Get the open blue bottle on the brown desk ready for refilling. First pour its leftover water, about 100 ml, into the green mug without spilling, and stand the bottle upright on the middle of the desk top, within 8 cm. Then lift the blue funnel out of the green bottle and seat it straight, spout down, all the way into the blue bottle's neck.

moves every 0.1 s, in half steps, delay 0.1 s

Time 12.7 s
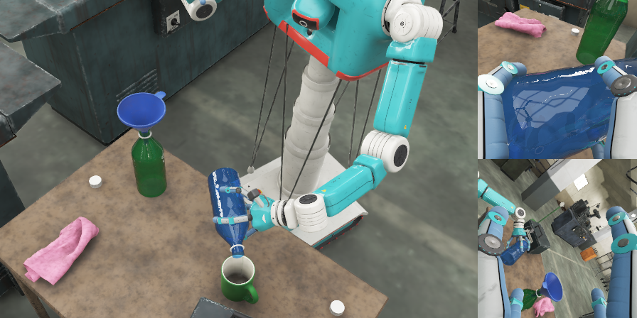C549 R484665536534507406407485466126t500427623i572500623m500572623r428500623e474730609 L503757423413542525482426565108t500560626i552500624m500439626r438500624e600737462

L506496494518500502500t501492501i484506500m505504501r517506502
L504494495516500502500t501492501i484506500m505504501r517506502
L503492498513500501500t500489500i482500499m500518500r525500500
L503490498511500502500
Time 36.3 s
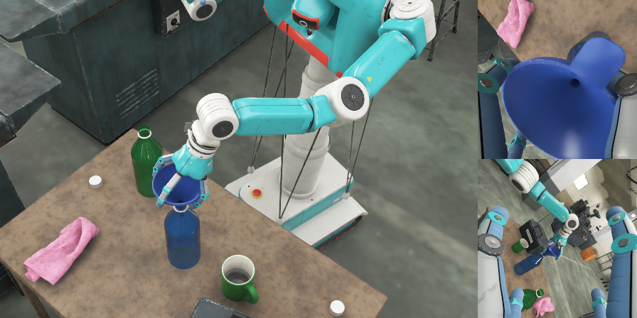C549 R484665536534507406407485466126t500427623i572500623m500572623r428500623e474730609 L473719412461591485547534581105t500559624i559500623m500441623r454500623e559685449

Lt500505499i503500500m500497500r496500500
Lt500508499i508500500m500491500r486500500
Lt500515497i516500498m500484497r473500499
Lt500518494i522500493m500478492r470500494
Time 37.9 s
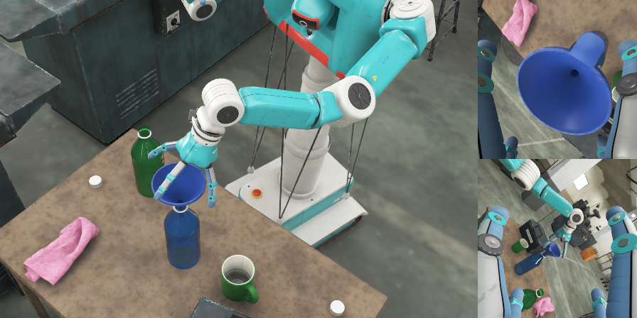C549 R484665536534507406407485466126t500427623i572500623m500572623r428500623e474730609 L477709413460591485547534581126t500582618i582500618m500418618r418500618e561682447

L543426518
L543434518
L539450515502500499500
L530462514
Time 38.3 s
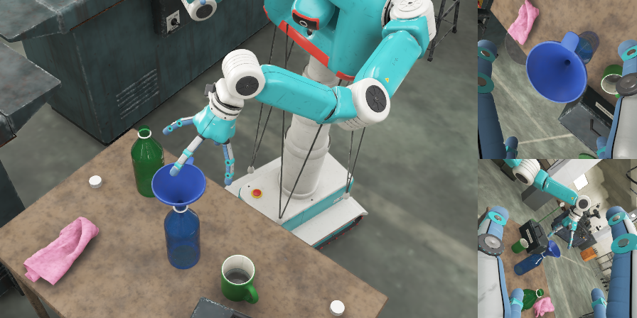C549 R484665536534507406407485466126t500427623i572500623m500572623r428500623e473730609 L485694417460590485547535581126t500582618i582500618m500418618r418500618e568679442

L521476510
L510488505
hold
hold
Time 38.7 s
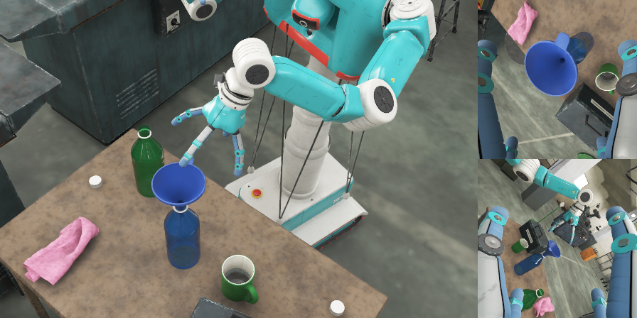C549 R484665536534507406407485466126t500427623i572500623m500572623r428500623e473730609 L489690418460591485547534582126t500582618i582500618m500418618r418500618e571678440

hold
L501496502
hold
hold
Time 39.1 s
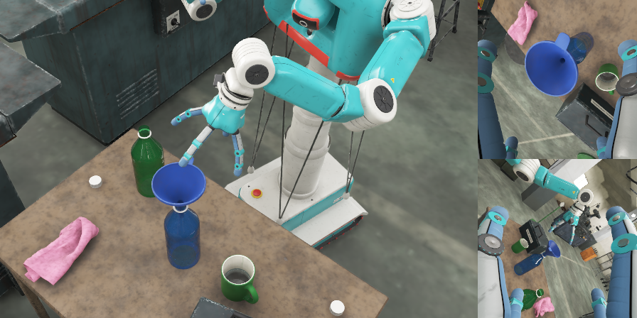C549 R484665536534507406407485466126t500427623i572500623m500572623r428500623e473730609 L489690418460591485547534582126t500582618i582500618m500418618r418500618e570678440

hold
hold
hold
hold
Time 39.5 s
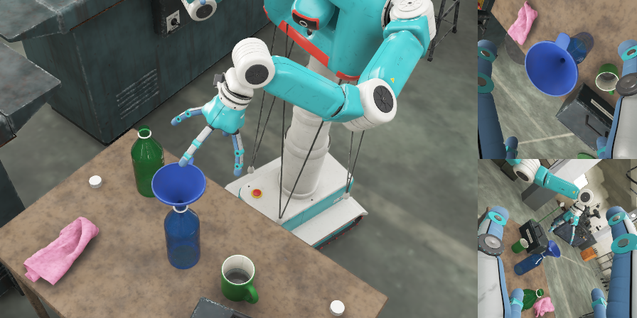C549 R484665536534507406407485466126t500427623i572500623m500572623r428500623e473730609 L489690418460591485547534582126t500582618i582500618m500418618r418500618e570678441

hold
hold
hold
hold
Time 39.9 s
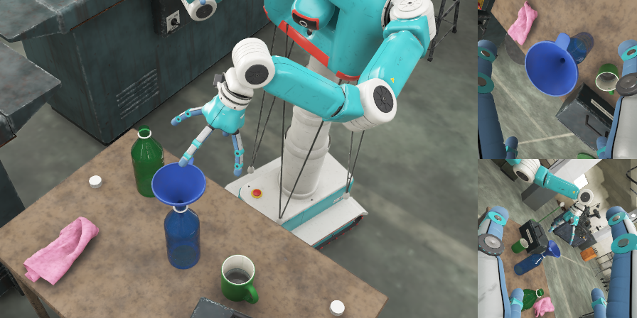C549 R484665536534507406407485466126t500427623i572500623m500572623r428500623e473730609 L489690418460591485547534582126t500582618i582500618m500418618r418500618e570678441

hold
hold
hold
hold
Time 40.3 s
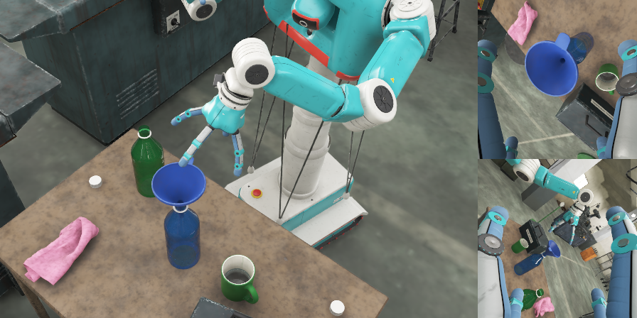C549 R484665536534507406407485466126t500427623i572500623m500572623r428500623e473730609 L489690418460591485547534582126t500582618i582500618m500418618r418500618e570678441

done
